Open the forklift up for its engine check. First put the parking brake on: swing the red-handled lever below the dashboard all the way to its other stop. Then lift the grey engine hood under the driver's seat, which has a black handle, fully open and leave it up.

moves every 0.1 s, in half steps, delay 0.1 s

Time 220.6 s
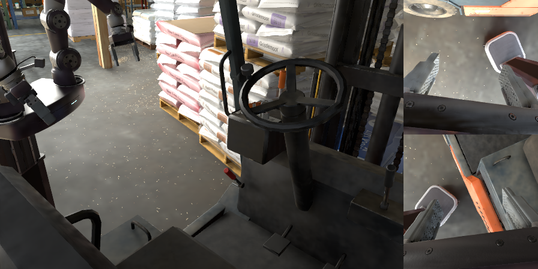C528 R389608481546587517553488416094e331516518 L417609632522595480421506439094e360516607

hold
R500502500 L500502500
R500508500e500510500 L500508500e500510500
R500518500e500520500 L498518499e498520499
R500528500e499530502 L498528499e498530499
R498536499e499538502 L501534498e500536500
R498544499e501542498 L501544498e502542501
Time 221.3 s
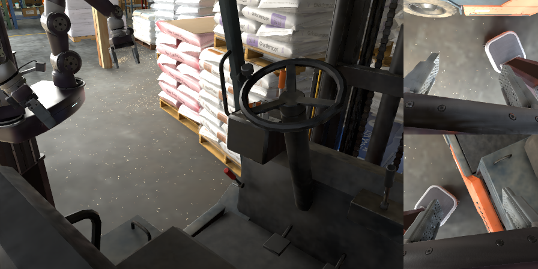C528 R389612481546587517553488416094e331520518 L416613632522595480421505439094e360519607

R500550500e504542495 L500550500e503544503
R500552500e505542493 L500552500e505544504
R501546498e502544496 L500546500e502542501
R501540498e500544500 L500540500e500542500
R500540500e499542502 L500540500e498542499
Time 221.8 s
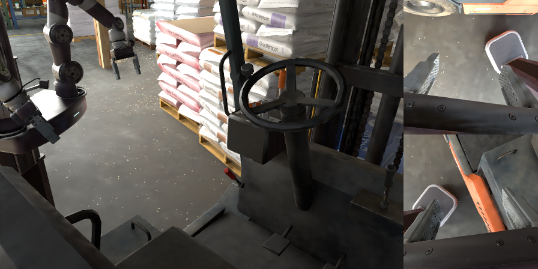C528 R389625481546587517553488416094e332531517 L417625631522595480421505439094e361531608

R500542500e500542500 L500542500e500544500
R500542500e499544502 L500540500e498544499
R498542499e499544502 L500540500e498544499
R498544499e500544500 L498544499e500544500
R500542500e500544500 L498542499e500544500
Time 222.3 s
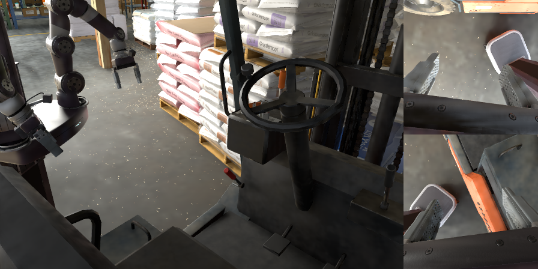C528 R389636481546587517553488416094e332542517 L417637632522595480421505439094e361542607

R500542500e500544500 L500542500e500544500
R500540500e499544502 L500540500e500544500
R500542500e500544500 L500542500e500544500
R500544500e500544500 L500544500e500544500
R500544500e500544500 L500544500e500544500
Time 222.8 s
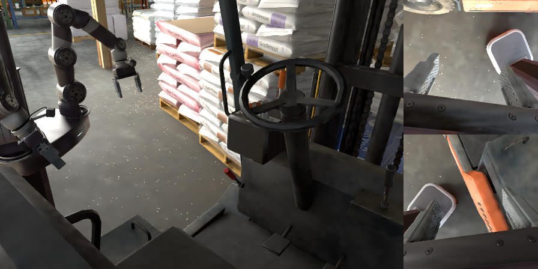C528 R389647481546587517553488416094e332554517 L416648632522595480421505439094e361554607

R501542498e500544500 L501542498e500544500
R498544499e500544500 L501544498e500544500
R498542499e499544502 L498542499e498544499
R500544500e500544500 L498544499e500544500
R500542500e500544500 L500540500e500542500
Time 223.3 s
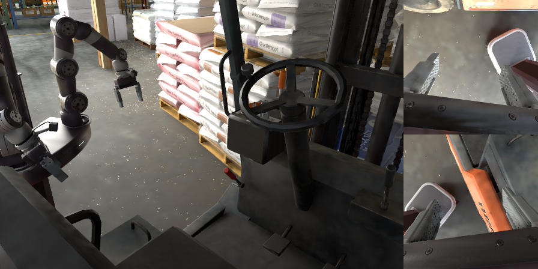C528 R389659481546587517553488416094e332565517 L417660631522595480421505439094e361565607

R500540500e500542500 L500540500e500542500
R500540500e500542500 L500540500e500542500
R500538500e499542502 L500538500e498542499
R500530500e495542507 L500530500e495542496
R500522500e495534507 L500522500e493534495
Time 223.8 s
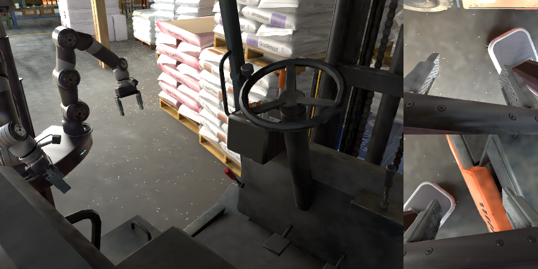C528 R389670481546587517553488416094e332577517 L417671631522595480421505439094e361576607

R498512499e498518504 L498512499e496518498
hold
hold
hold
hold
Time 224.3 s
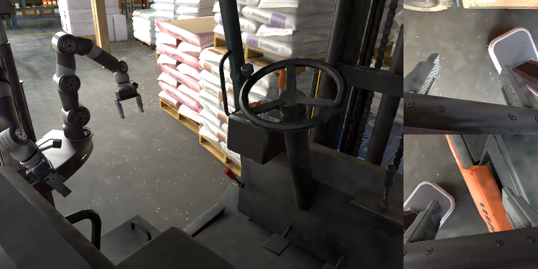C528 R389673481546587517553488416094e331581518 L416674631522595480421506439094e360581607

L527506481492506492481
L558512459485512483500
L586518440480516474500
L601518429479518472500
L610520424480518470500
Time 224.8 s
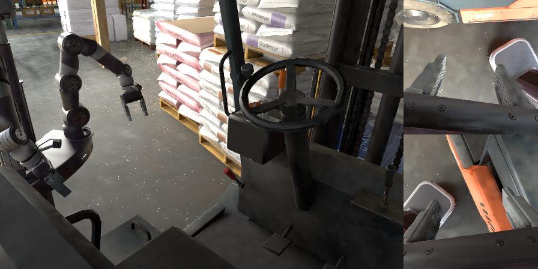C528 R389673481546587517553488416094e331581518 L427676624530591470417509444075e366582611

L610520423483516467500
L610520424488512467500
L608518428492510468500
L608518428495508470500
R500500500 L608518428498506469500
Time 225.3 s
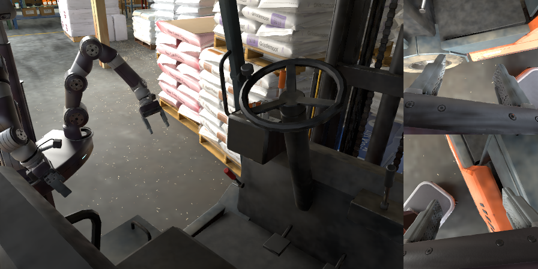C528 R389673481546587517553488416094e331581518 L456682605546577455414524454075e385588615

L608518428502504470500
L607518430504502469500
L607520430506500470500
L607520432508498471500
L607518432509496473500
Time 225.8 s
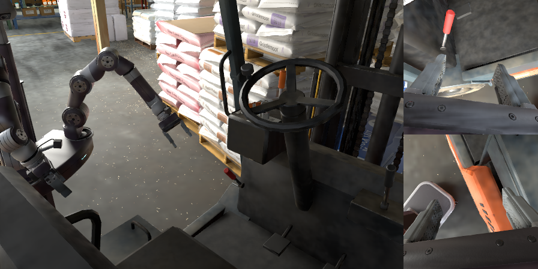C528 R389673481546587517553488416094e331581518 L484688587561565454421546459075e403599610

L603518435508494475500
L581514447507494479500
L557508463506494485500
L527500481504496491500
hold
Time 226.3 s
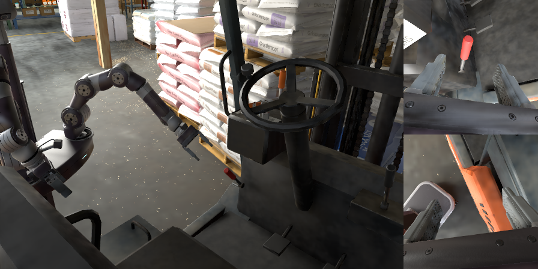C528 R390673481546587517553488416094e331581518 L508693573573556461432562461075e416613600

hold
hold
hold
hold
L499498502
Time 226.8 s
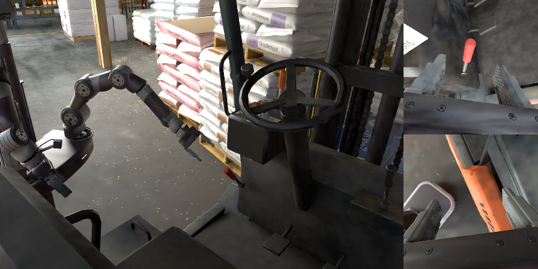C528 R389673481546587517553488416094e331581518 L509693572574555462433563461075e416614599

L499496502
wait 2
L497498501
hold
L510508498
L529524488
L550542480498500499495
